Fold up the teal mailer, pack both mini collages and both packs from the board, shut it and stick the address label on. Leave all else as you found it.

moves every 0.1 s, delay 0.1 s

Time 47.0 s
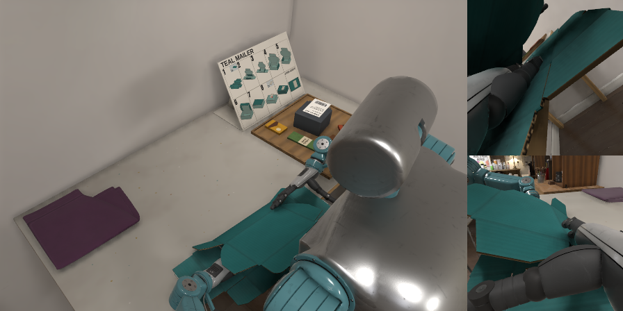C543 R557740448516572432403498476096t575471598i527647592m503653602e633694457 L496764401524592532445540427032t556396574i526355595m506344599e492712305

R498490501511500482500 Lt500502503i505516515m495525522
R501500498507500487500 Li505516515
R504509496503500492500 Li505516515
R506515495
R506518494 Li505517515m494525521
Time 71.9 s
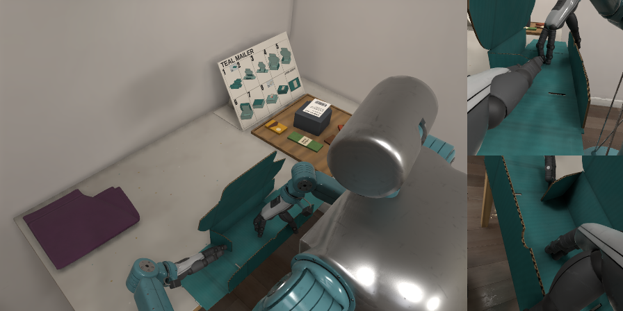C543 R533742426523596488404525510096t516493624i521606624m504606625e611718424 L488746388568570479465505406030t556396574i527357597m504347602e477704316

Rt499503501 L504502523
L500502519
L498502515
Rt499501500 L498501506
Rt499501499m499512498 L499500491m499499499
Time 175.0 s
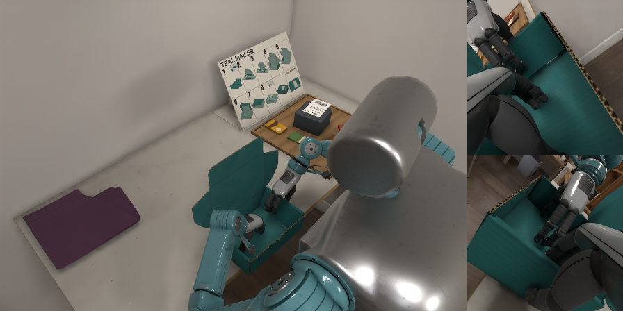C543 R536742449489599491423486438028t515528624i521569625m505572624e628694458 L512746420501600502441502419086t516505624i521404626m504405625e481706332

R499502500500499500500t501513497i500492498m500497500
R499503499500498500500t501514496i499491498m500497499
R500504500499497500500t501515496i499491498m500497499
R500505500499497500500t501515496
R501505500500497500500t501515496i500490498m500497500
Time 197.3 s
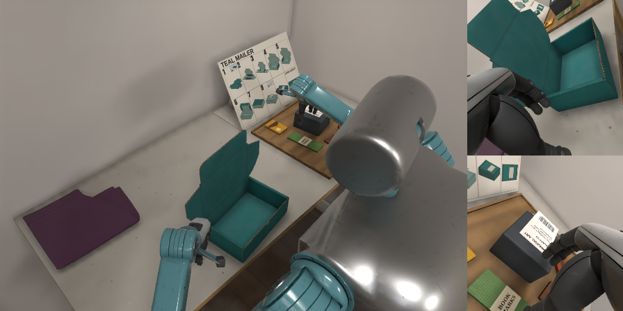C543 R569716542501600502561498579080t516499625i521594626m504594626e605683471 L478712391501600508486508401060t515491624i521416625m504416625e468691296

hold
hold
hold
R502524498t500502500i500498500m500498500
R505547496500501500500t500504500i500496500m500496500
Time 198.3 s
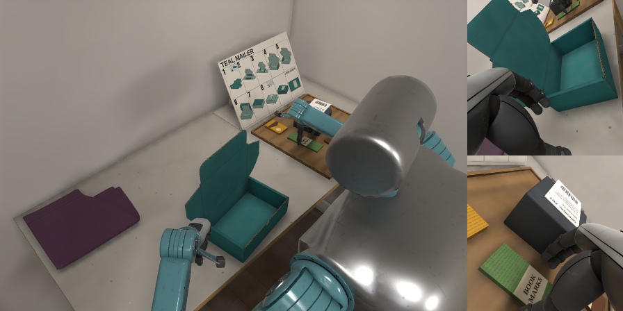C543 R571742540502600502563497578067t515505625i521588626m504586626e604690465 L478712391501600508486509401060t515491624i521416625m504416625e468691296

Rt500503500i500496500m500495500
R500502500t501504500i500496500m500495500
R500502500500501500500i500496500m500494500
Rt501504500i500495500m500494500
Rt501505500i500495500m500494500
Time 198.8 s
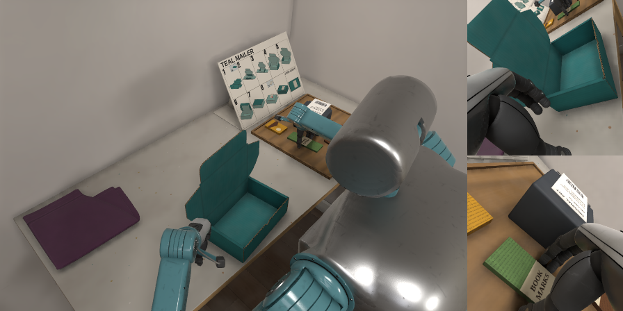C543 R571745540502600502563498578058t514506624i521580626m504577626e603691465 L478712391501600508486509401060t515491624i521416625m504416625e468691296

Ri500495500m500494500
Rt501505500i500495500m500494500
Rt501506500i500495500m500494499
Ri500494500m500494499
Rt501501500i500494500m500499499
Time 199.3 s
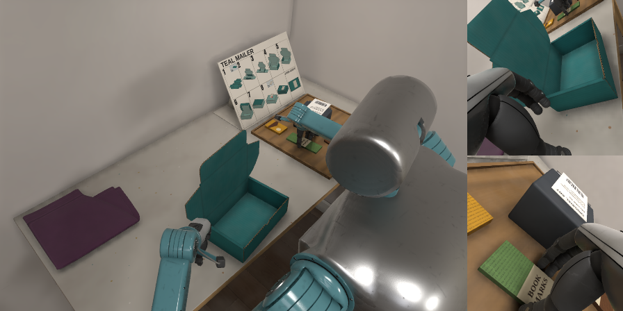C543 R571745540502600502563498578048t514508624i521572626m504570626e603691465 L478712391501600508486509401060t515491624i521416625m504416625e468691296

Ri500494500
Ri500497500
Rt501516499i500492498m500495499
Rt502530496i499485495m500491497
Rt503541492i499479492m501488496
hold
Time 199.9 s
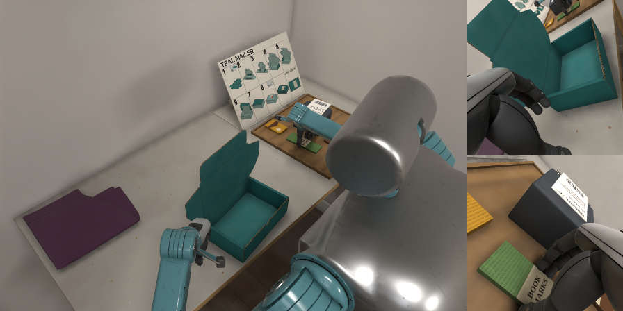C543 R571745540502600502563498577045t514508624i521568625m504568625e603691465 L478712391501600508486509401060t515491624i521416625m504416625e468691296

R501500501t504540491i499478492m501487496
R501497501
R501489501e506496504
R500479500
R500468500
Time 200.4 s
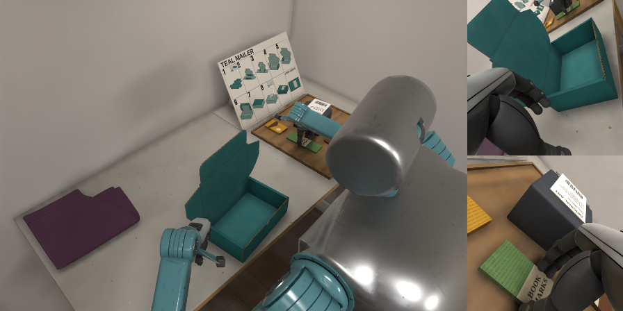C543 R571742540502600502563497577044t515509624i520568625m505568625e605690466 L478712391501600508486508401060t515491624i521416625m504416625e468691296

R500459500
R500464500
R500481500
hold
hold
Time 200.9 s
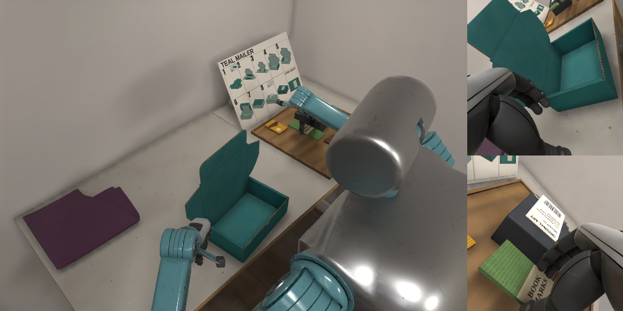C543 R571728540502600502563497577044t515509624i520568625m505568625e607687468 L478712391501600508486509401060t515491624i521416625m504416625e468691296

hold
R494485488500492500500
R487472475500483500500
R481477460500473500500
R476492450499467500500e533506491
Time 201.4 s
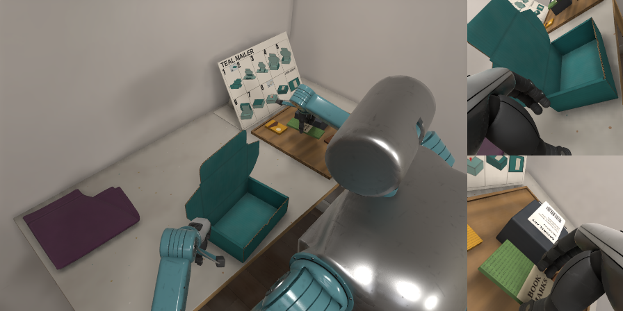C543 R567721534502600503550497586044t515509624i520568625m505568625e614688467 L478712391501600508486509401060t515491624i521416625m504416625e468691296

R474501444499463500500e533505490
R473502444499462500500e528502491
R473502443499462500500e523501493
R473501443499463500500e518500495
R472502443499462500500e514499496
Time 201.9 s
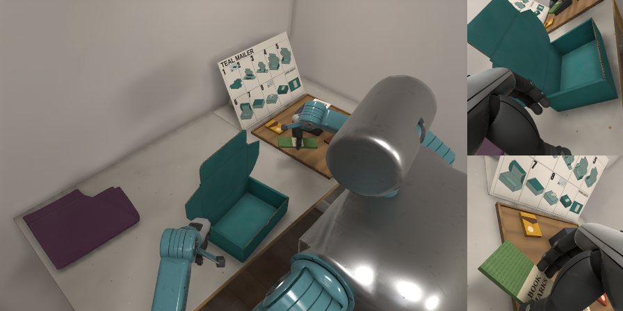C543 R555720508500600504493497600044t515509624i520568625m505568625e626690463 L478712391501600508486509401060t515491624i521416625m504416625e468691296

R472501444499462500500
R473502444499462500500
R473502444499463500500
R471501444499464500500
R469501444499467500500
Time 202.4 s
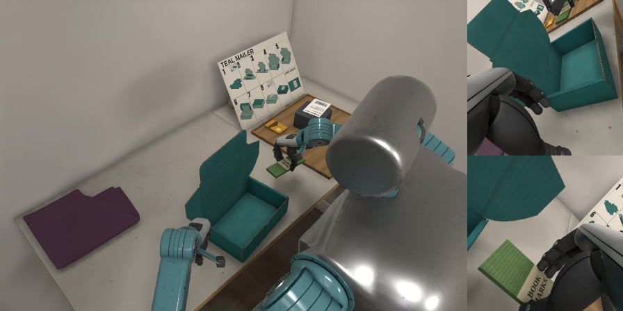C543 R539721477499600503428497570044t515509624i520568625m505568625e628691462 L478712391501600508486508401060t515491624i521416625m504416625e468691296

R465501446499477500500
R460500448499488501500
R457500450
R458503452
R463515459
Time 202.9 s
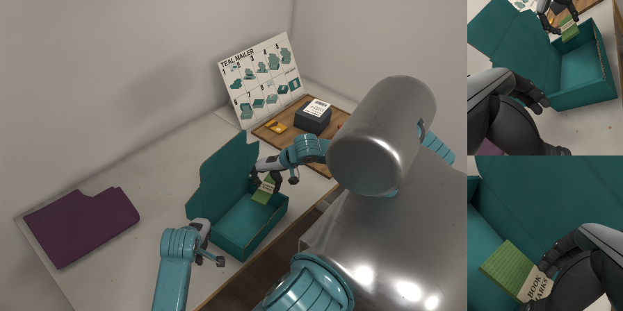C543 R519722450498600502412498547044t515509624i520568625m505568625e605701456 L478712391501600508486508401060t515491624i521416625m504416625e468691296

R471530468e474514479
R484548481e496513483
R495556493
R501544499 L500500500
R502525501
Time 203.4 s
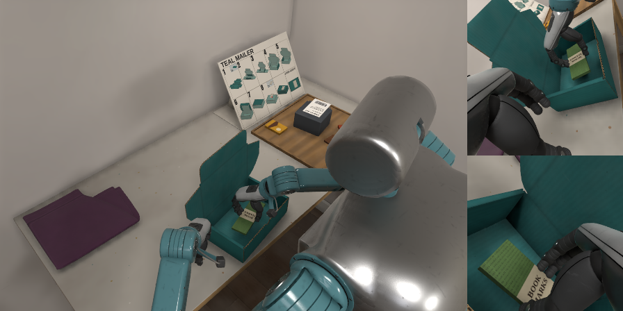C543 R509742438499600501412498547044t515509624i520568625m505568625e601708447 L478712391501600508486508401060t515491624i521416625m504416625e468691296

R501512501
R500506501
Rt502539491i500479493m500487495
hold
hold
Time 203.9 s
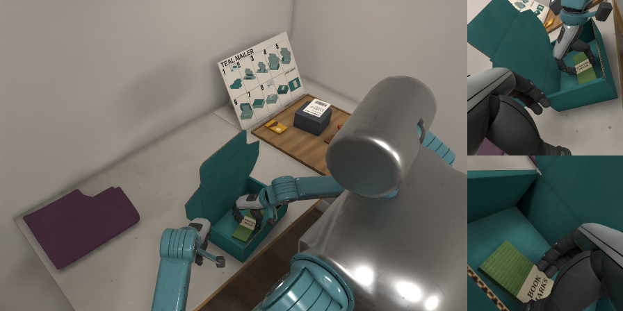C543 R509746438498600501412498547044t515509624i521568625m504568625e602708446 L478712391501600508486509401060t515491624i521416625m504416625e468691296

Rt501520498i499489497m500493498
Rt501500500i499500500m500499500
Rt500499500i499501500m500501500
Rt500499500i500501500m500502500
Rt500499500i500502500m500502500
Rt500498500i500502500m500503500
Rt500495500i500512500m500512500
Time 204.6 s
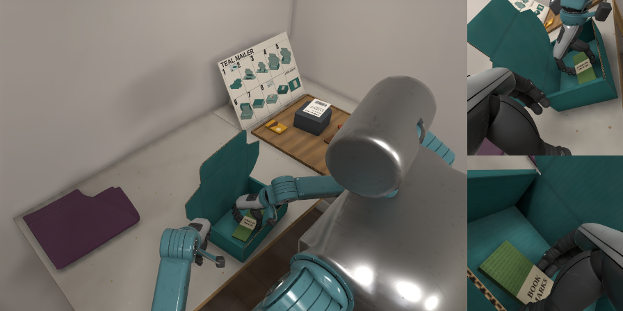C543 R509746439498600501412498547049t515507624i521571626m504571626e602708446 L478712391501600508486509401060t515491624i521416625m504416625e468691296

Rt500491500i500517500m500517500
Rt500485499i500519500m500519500
Rt500482498i500518500m500518500
Rt500485497i500513500m500513500
Rt500496499m500510499
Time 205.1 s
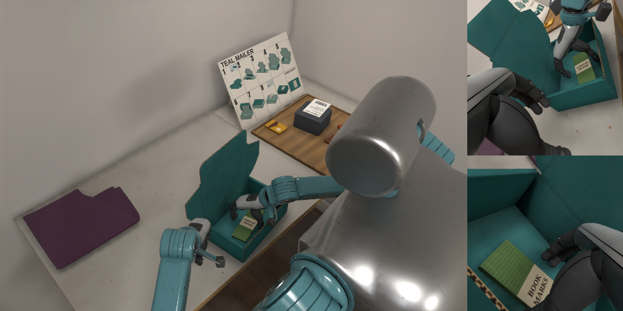C543 R509746438498600501412498547092t515489623i521597626m504595626e602708446 L478712391501600508486509401060t515491624i521416625m504416625e468691296

R500500500t500504501m500505499
Rt500507502m500501499
Rt500506502m500499500
hold
hold
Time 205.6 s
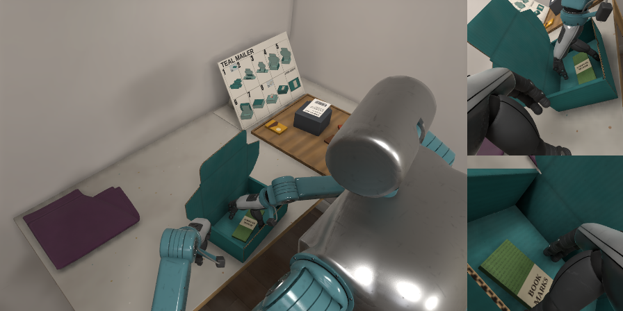C543 R509746438498600501412498547094t515492624i521601626m504601625e602708446 L478712391501600508486509401060t515491624i521416625m504416625e468691296

R500499500m500499500
hold
hold
R500486500
R499461500
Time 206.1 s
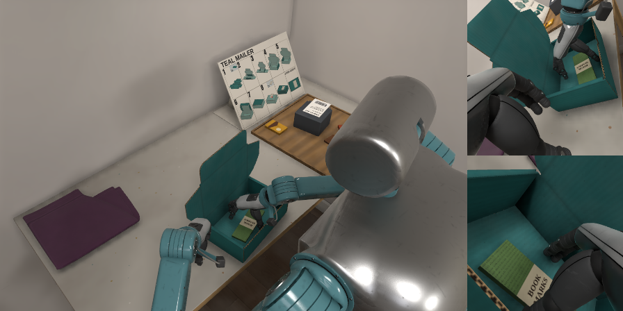C543 R509746438498600501412498547092t515493625i521601626m504600625e602708447 L478712391501600508486509401060t515491624i521416625m504416625e468691296

R503445504
R509444510e492484520
R520458522e509482524
R532478536e533482524
R541493545
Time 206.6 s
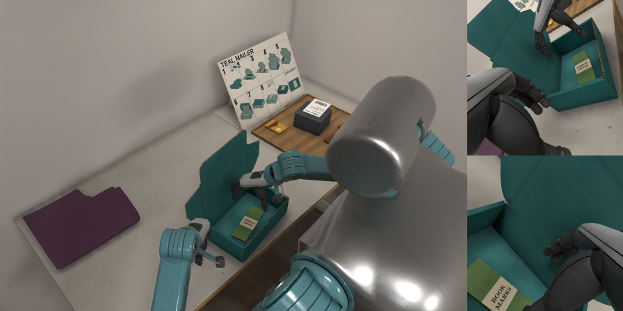C543 R515722445497600502412497547092t515493625i521601626m504600625e605701456 L478712391501600508486509401060t515491624i521416625m504416625e468691296

R544499547
R543499547500506499500
R543499547500515499500
R543498546500524500500
R544498546500531500500
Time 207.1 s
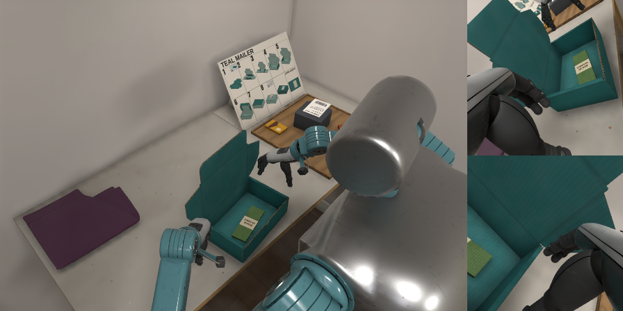C543 R537721469498600501419498559092t515493625i521601626m504600625e631689461 L478712391501600509486509401060t515491624i521416625m504416625e468691296

R544497546500534500500
R543497546501536499500
R544497546501536499500
R544498545500536499500e512490500
R544497546500536500500e508491501
